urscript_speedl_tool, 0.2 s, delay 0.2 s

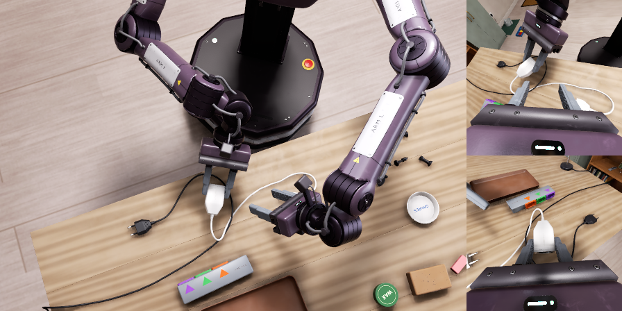R 8 1174 262, -19 65 -73, -98 -13 14, 41. L 119 1121 226, -60 71 37, 75 33 57, 60. Camera 1236, 4 96 28, 100 -4 0

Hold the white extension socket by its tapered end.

speedl(in_tool([0.003, -0.020, -0.010, 0.39, 0.14, -0.57]), a=5) # right
rq_move(182) # right
speedl(in_tool([0.004, -0.028, 0.029, 0.04, -0.01, -0.02]), a=5) # left
rq_move(116) # left
